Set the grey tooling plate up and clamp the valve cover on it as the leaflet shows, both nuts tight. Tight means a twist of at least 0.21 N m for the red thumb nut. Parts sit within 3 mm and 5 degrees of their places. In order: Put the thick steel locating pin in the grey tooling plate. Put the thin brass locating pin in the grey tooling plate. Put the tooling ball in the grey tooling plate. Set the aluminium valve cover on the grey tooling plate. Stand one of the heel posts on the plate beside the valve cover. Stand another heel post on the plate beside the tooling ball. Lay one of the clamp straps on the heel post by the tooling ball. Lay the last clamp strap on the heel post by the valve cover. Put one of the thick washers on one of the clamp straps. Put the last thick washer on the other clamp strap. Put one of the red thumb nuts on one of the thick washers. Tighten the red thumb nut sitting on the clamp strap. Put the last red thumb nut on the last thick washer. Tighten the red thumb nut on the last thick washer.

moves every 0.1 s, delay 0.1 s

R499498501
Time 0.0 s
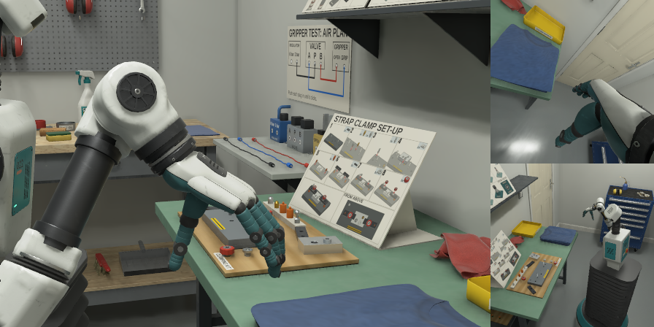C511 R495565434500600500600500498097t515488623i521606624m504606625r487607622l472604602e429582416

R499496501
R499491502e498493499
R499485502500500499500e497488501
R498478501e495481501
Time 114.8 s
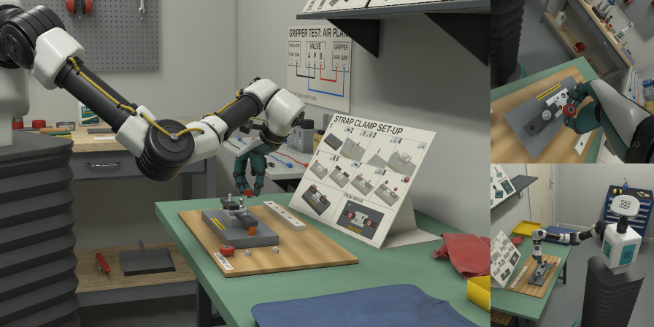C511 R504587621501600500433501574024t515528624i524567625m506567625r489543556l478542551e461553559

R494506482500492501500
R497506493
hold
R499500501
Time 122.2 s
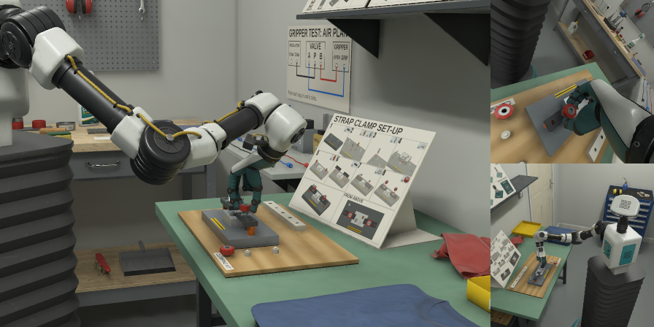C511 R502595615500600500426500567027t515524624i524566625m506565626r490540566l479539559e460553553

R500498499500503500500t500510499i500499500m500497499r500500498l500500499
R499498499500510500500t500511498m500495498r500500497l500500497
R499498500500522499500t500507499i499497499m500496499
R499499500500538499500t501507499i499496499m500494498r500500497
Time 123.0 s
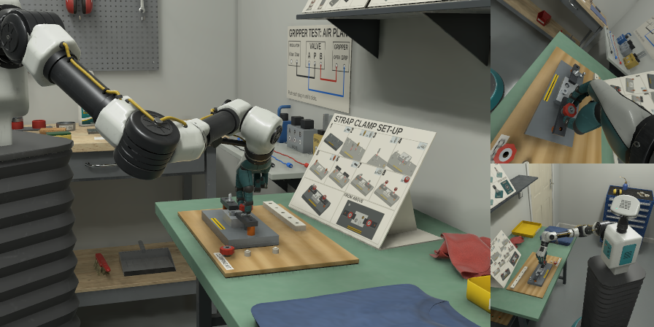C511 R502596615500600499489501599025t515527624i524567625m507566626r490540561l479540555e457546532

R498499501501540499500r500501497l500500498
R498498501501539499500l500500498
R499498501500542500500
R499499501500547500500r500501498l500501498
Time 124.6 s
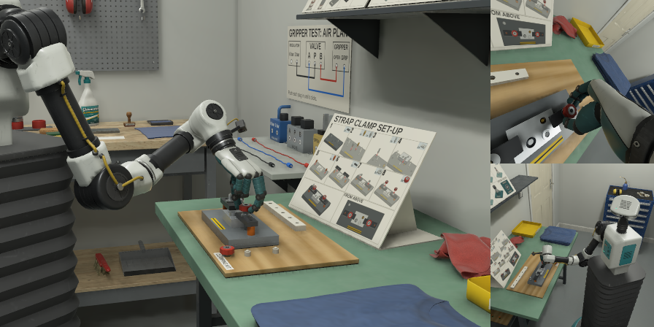C511 R502596615500600500580500440031t515523625i524569625m506568625r490543556l478541551e427577580

R498499500500450500500t500498500
R499498500500444500500i500500501r500498506l501498505
R499498500500443500500i500501500r500500504l501499504
R499498500501444500500r500500504l500500502
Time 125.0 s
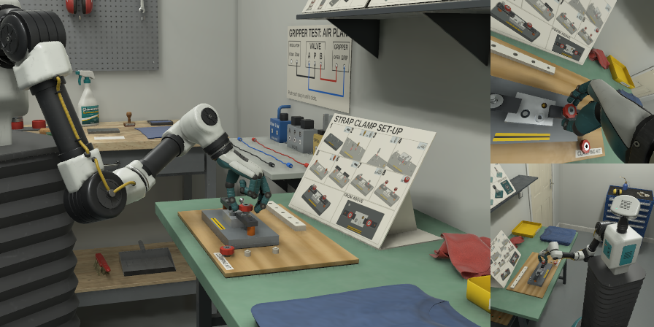C511 R502596615500600499600500505037t515521625i524572626m506572626r490541561l478539555e427577561

R498498501501444500500r500500502l500500502
R497498502501446500500r500500502
R498498502501447501500r500500502l501499502
R499498501501452501500l500500502
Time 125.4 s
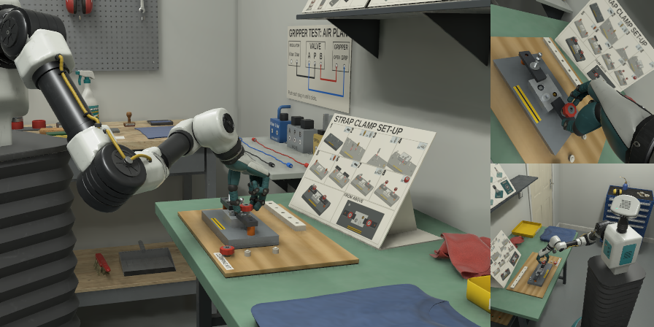C511 R502596615500600499561501580037t515521625i524573626m506572626r490541565l479539558e446554527

R500498501501457501500r500499501
R500498501500460500500l500500501
R501498501500461500500
R500498501500460501500
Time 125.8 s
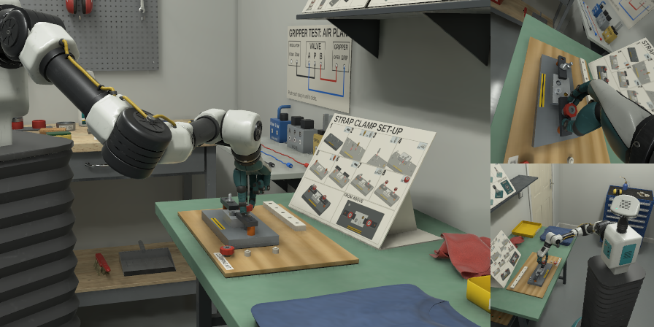C511 R502596614501600499506501600037t515521625i524573626m506572626r490540566l478539560e455543526

R500498501501458501500
R499498501501452501500
R499498501500451500500t500506500i500494500m500494500
R498498502500460501500
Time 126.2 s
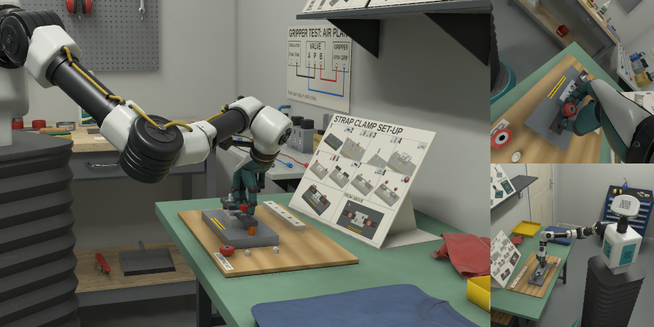C511 R502596614500600500452500588037t515521625i524572626m506572626r490540566l479539560e458548538

R498498501500473501500t500506500i500494500m500494500
R499498500499487500500i500494500m500494500
Rt499501500i500494500m500497500
Rt499504499i500498499m500498499
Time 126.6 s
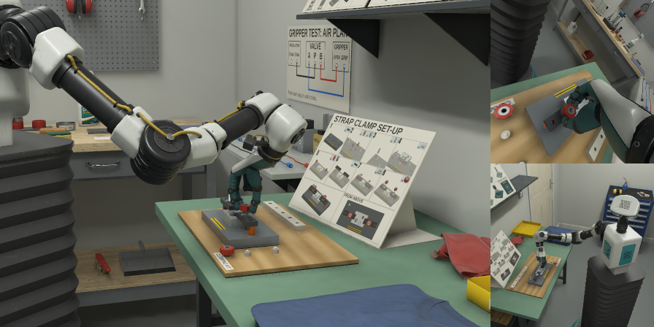C511 R502596615500600500426499567026t516525625i524566626m506566626r490540566l479539560e460553553

Rt499509497i499497498m500497498r500500499l500500499
Rt500514496i499495498m500495497r500500497l501500497
R499498500500505500500i499494498m500494497
R499498500500513500500r500500497l501501497
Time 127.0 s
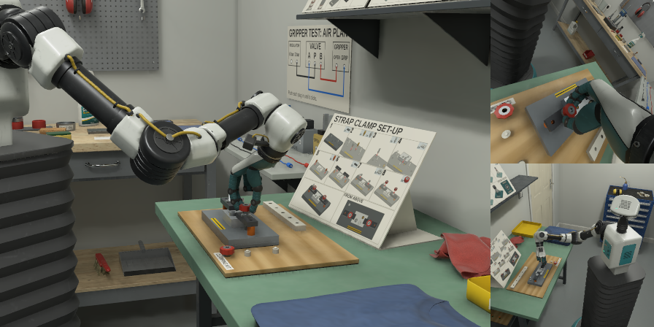C511 R502596615500600500427500568025t516527624i524566625m506566625r491540564l479539558e460553553

R499498500500527500500i499493498r500500497l501501497
R499498499500542499500
R499498499500548499500r500500497l500500498
R499498500500546499500m500493498r499500497l500500498
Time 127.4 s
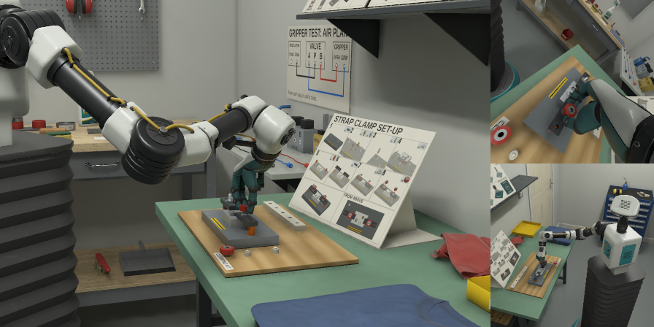C511 R502596615500600499463501593024t515527624i524566625m506567625r491540561l479540555e458550540

R499498500500543500500
R499498500501541500500t503511498r500501498l500501498
R499498501501539499500
R499498501500540499500
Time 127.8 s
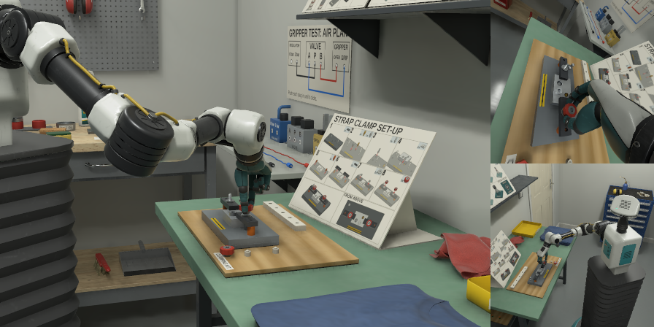C511 R502596615499600500522500598024t515527624i524566625m507567625r490540558l479540552e455543525

R499498501500544500500r499501499l500501499
R499498500500548500500
R499498500499552499500
R499498501499554499500t502512497r500502499
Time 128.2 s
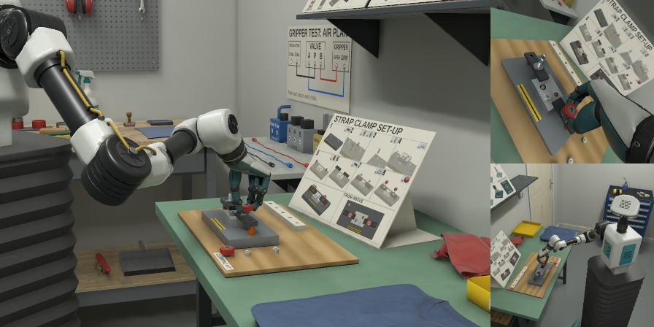C511 R502596615499600501581500558024t516527625i524566625m507566625r490541557l478542551e439563534

R499498501499556499500
R499498500499557500500
R499498500499557500500
R499498501498557500500
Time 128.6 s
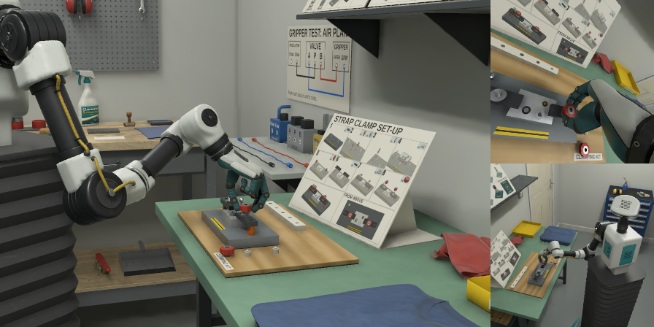C511 R502596615500600501599500483024t516526625i524565625m507566625r490543556l478542551e426578564

R499498501498550500500t501506499i499497500m500497499
R499498501499536500500t500501500i500501500m500501500
Rt501498500i500503500m500502500
R498498500499497500500t501496500i500505500m500504500
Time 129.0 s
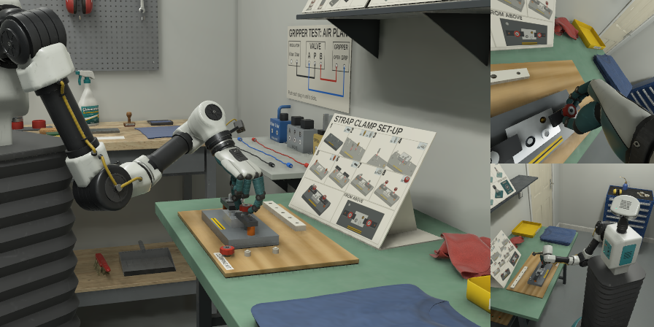C511 R502596615500600501578500437027t515525625i524566625m507567626r490543556l478542551e426577579

R498499500499477500500t501495500i500506500m500506500r500499502l500499501
R498499500500459501500r500497503l500499504
R499499499500447500500t499499500m500502500r500498506l500499503
R499498499500443500500r500499504l501499506
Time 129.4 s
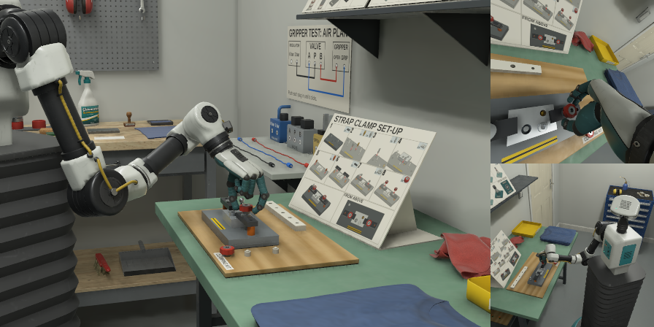C511 R502596615500600500598500481037t516520625i524572625m507573626r490540559l478540554e426578566

R498498500500443500500
R498498501500444500500r500500502
R498498501501445500500r500500502l500500502
R498498501501446501500r500500502
